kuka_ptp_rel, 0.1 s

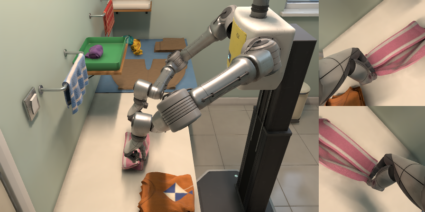R joints 41 22 -64 96 34 -91 69, 544 -34 65, -43 -8 -90, 90 0 -43, 0, tips 17 41 133, 18 59 134, 7 49 67, -11 47 60. L joints 71 53 -113 109 49 -45 94, 538 210 65, -43 -4 -90, -90 -1 43, 0, tips 17 -41 133, 18 -58 134, 7 -49 68, -12 -46 60. Torso joints 850. Base. Camera 463 1118 984, -1 -82 -57, -100 1 -1

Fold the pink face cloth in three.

R: PTP_REL {A1 1.84, A2 -1.26, A3 0.11, A4 -3.79, A5 3.27, A6 -0.67, A7 -2.21}
L: PTP_REL {A1 1.49, A2 -1.45, A3 -0.43, A4 -2.92, A5 8.12, A6 0.98, A7 -5.62}
